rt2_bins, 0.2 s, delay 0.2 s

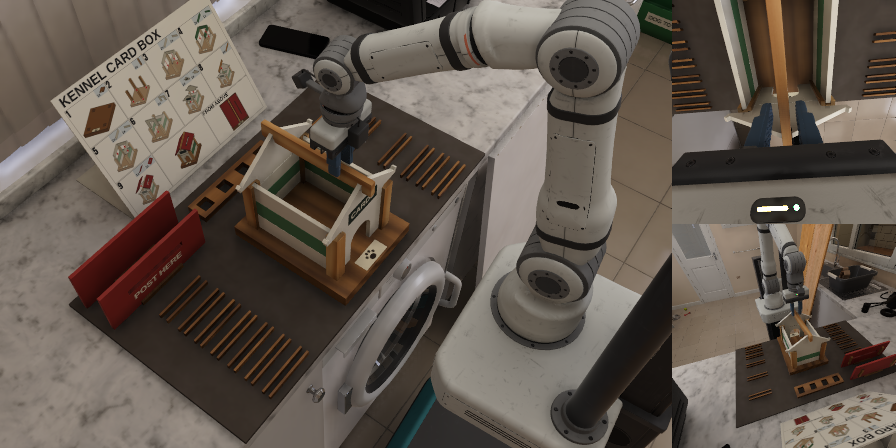R 462 21 261, 0 0 -100, -6 -100 0, 26. Base. Camera 25 716 1213, 32 -49 -81, -84 -54 0

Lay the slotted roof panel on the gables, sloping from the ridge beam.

0 156 145 129 130 139 78 195 128 128 128
